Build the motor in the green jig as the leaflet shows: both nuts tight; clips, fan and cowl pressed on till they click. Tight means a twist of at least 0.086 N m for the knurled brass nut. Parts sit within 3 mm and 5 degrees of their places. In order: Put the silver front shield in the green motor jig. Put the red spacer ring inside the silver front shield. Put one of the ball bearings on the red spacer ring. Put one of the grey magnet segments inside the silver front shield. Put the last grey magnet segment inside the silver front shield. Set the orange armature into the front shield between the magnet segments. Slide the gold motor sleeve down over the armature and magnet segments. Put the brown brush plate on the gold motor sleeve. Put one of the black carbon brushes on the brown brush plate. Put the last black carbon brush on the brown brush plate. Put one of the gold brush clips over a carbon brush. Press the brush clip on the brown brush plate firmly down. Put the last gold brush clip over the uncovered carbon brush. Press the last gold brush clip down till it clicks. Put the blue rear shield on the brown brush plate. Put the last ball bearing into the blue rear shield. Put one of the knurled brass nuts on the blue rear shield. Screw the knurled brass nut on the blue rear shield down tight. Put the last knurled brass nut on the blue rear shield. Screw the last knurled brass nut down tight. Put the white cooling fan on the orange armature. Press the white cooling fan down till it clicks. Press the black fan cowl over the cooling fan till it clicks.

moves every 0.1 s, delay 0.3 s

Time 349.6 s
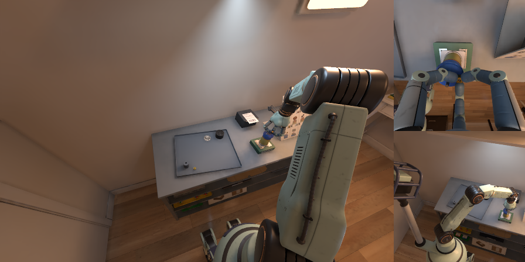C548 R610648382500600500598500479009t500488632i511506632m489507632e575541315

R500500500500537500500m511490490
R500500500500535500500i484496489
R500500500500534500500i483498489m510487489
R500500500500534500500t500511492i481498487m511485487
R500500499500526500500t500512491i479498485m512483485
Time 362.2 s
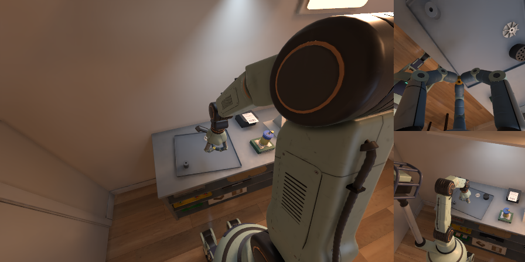C548 R524641348499600500578501562009t500487632i510505631m489507631e540517288

R549500519
R549501519i492496494m508494494
R548500519
R549500519
R549500519
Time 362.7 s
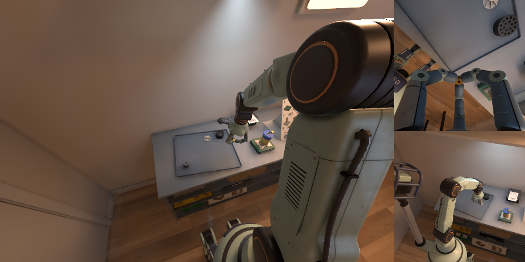C548 R550639359499600500578501562009t500487632i510505631m489507631e548519293

R548501519
R549500519
R549500519
R548501519
R544504517
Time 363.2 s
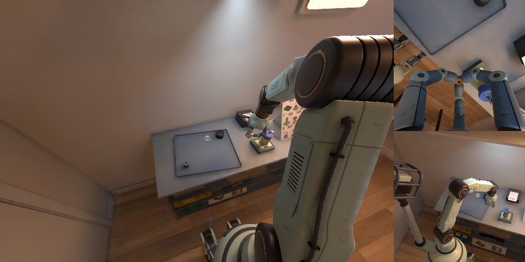C548 R576639370499600500578501562009t500487632i510506631m488506631e558525302

R530510512
R514514506
R504509502
hold
hold
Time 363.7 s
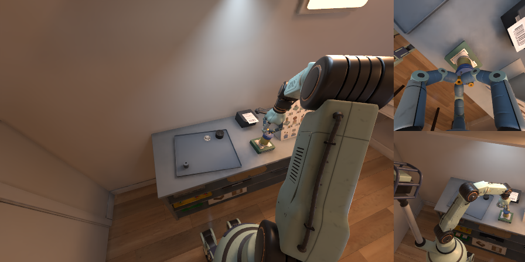C548 R599641379499600500578501562009t500487632i510506631m488506631e569534311

hold
R500501500
R500503499
R500504499
R500505500
R500506500
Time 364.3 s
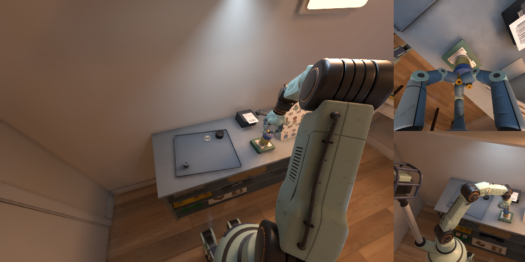C548 R600644379500600500578500562009t500487632i510506631m488506631e570535312

R500507500
R500507500
R500507500
Rt500507495i492495494m510494493
hold
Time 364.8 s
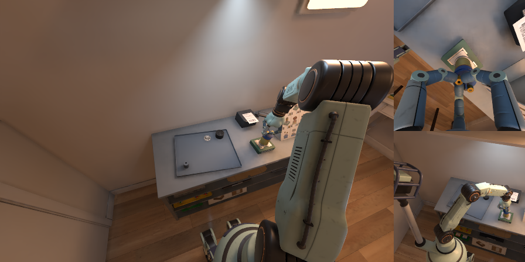C548 R600646379500600500578500562009t500487631i510506631m488506631e570536313

Ri492494494
Rm511494492
R499500500500501500500
R499500500500507500500
R499500500500516500500
R499500500500532500500
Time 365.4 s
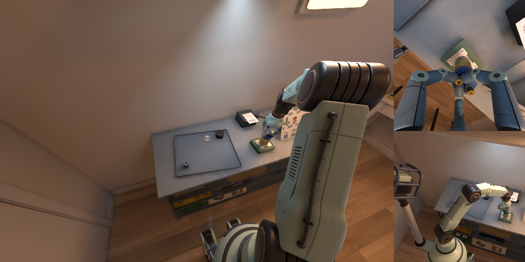C548 R601648379500600500578500562009t500488631i510506631m488506631e570537313

R499500500500547500500
R499500500500553500500
R499500501500550500500
R499500501500532500500
hold
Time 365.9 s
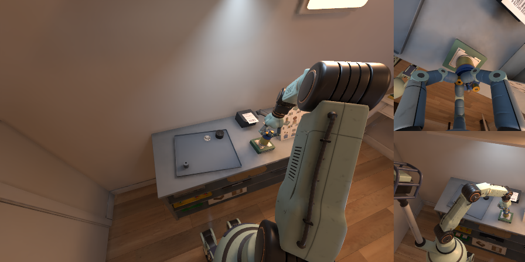C548 R601648379500600500598500522009t500488631i511505631m489507631e570537313

R499500500500502499500
Ri489496493m510492492
hold
Rt500505497i492497495m508494494
R500499500500499500500t500502499i497498498m503498498
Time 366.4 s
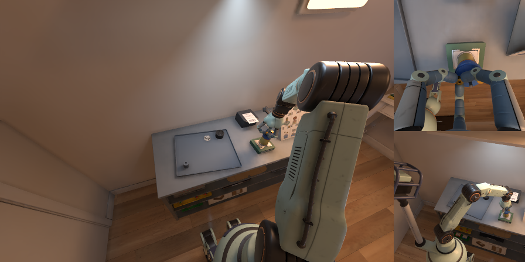C548 R600648379500600500597500474009t500488631i511505631m489507631e570537313

R500498500500496500500t500499500i501500500m500501500
R499498500500484500500t500498500i501500500m499501500
R499498500500469500500
R500499500500456500500
R500500500500449500500
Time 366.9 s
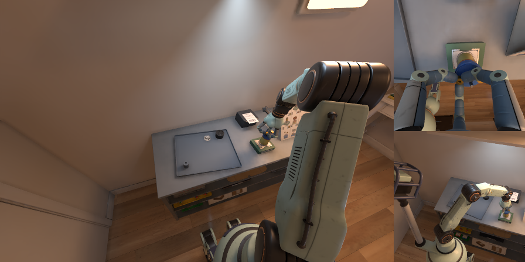C548 R601648379500600500597500477011t500487631i512506631m488507631e570537313

R500500500499446500500
R500500500499449500500m502500499
R500500500500468500500
hold
Rm502500499
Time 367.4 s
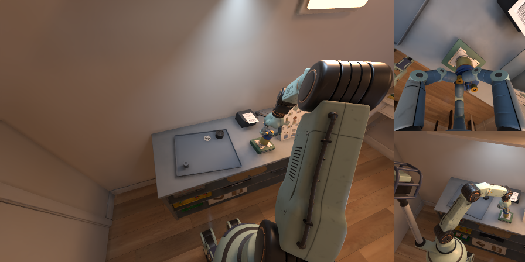C548 R600647379500600500584500554013t500486631i513506632m486508632e570536313

hold
Rt500502502i498500501m500501501
R500500500500501500500t500504499i494498497m506497497
R500500500500504500500t500509494i487493490m513493491
R500501500500517500500i487493489m514492490
R500500500500531500500t500505496i490495493m510495493
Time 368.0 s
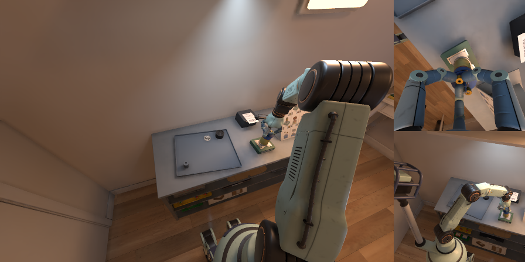C548 R601647379500600500566500575013t500486631i513506632m486507631e570536313

R500500500500544500500
R500500500500551500500t500506496i489495492m510494493
R500500500500554500500i488495492m511494492
R499500500500550500500t500507495i488495491
R499500500501531500500
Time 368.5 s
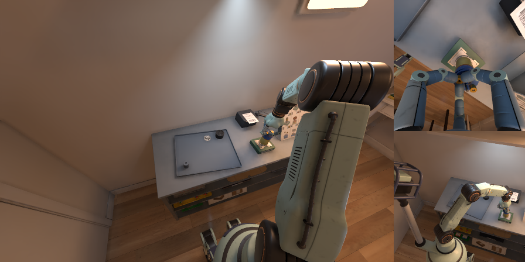C548 R601647379500600500591500541010t500488631i511505631m488507631e570536313

R499500500501511500500t500506496i488495492
hold
hold
Ri489495492m510494492
Rt500504497i491496494m508495494
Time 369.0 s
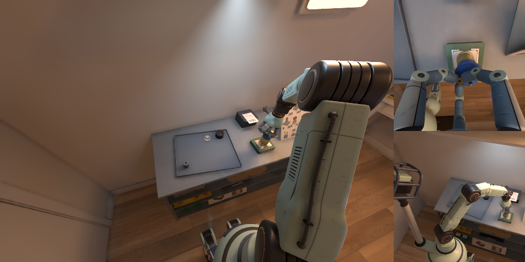C548 R601647379500600500597500474009t500488631i511505631m488507631e570536313

R500500499t500501499i497499498m503498498
R500500499500495500500t500499500i501500500m499500500
R500500499499482500500t500498500i501501500m499501500
R500500500499468500500t500499500
R500501500500456500500
R500500500500448500500
R500500500500446500500
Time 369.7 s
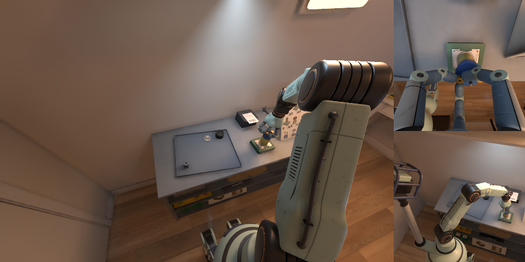C548 R601647379500600500599500485012t500487631i513506632m487507631e570536313

R500500500500450500500
R500500500500469500500
hold
hold
hold
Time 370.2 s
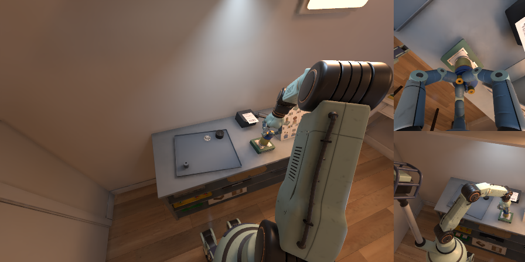C548 R601647379500600500573500568013t500486631i513507632m487508631e570536313

R500500500500501500500t500502501i501501501m503499501
R500500500500504500500
R500500500500517500500t500499501i500501501m499501501
R500500500500531500500t500504497i493496495m506497495
R500501501500544500500t500509494i486493490m512492490
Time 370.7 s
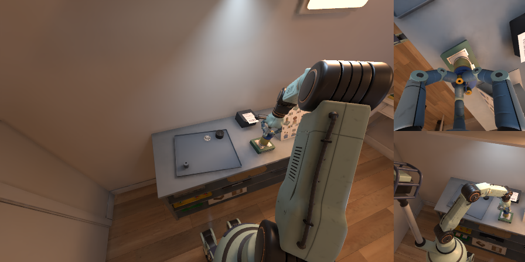C548 R601647379500600500567500575013t500487632i513507632m487507632e570536313

R500501500500551500500t500511492i485492488m514491488
R500500500500554500500t500509494i487493491m513493491
R500500500500551500500i487494491m512493491
R500500500501532500500t500508495i488494492m511493492
hold
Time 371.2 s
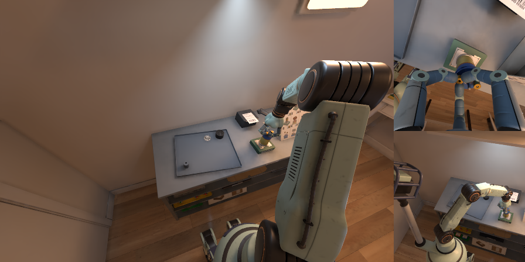C548 R601647379500600500599500512009t500488631i511506631m489507631e570537313

Rt500506496i490496494m508495494
Rt500504497i493497496m506496496
Rt500503498i495498497m504497497
R500500500500499500500t500501499i498499499m502499499
R500500500500496500500t500499500i501500500m499500500
R500500500499483500500t500498500i501501500m499501500
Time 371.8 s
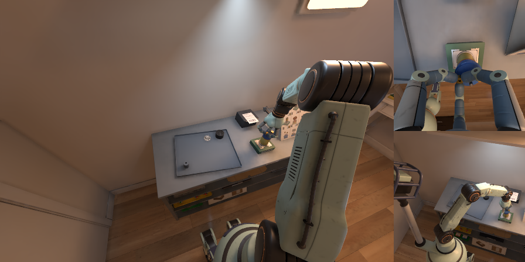C548 R601647379500600500597500474010t500488631i512506631m489507631e570536313

R500500500499469500500t500499500
R500500500500457500500
R500500500500449500500
R500500500500446500500
R500500500499450500500
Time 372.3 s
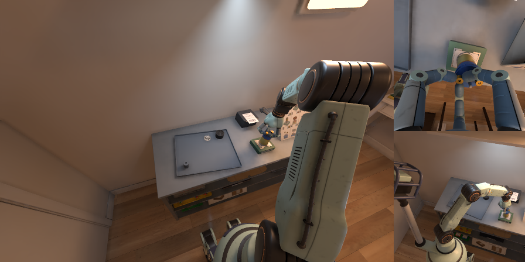C548 R601647379500600500600500507013t500486632i513507632m487508631e570537313

R500500500499468500500
hold
hold
R500500500500500500500
hold
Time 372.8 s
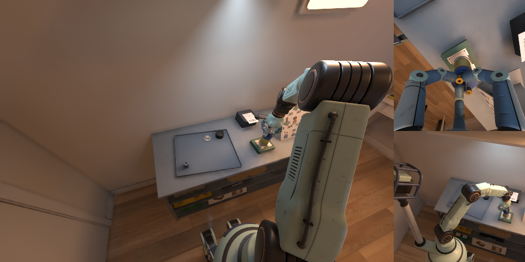C548 R601647379500600500566500575013t500486632i513507631m487508631e570537313

Rt500502501i497499501m503499501
R500500500500501500500t500504498i495497497m505497497
R500500500500504500500t500507495i490495493m510495493
R500501500500517500500t500507495i490494492m510494492
R500500500500531500500t500508496i490494493
R500500500501543500500i489494493m510494493
R500500500501551500500t500508495i488494492m511493492
R500500500500554500500t500509495i487493491m512492492
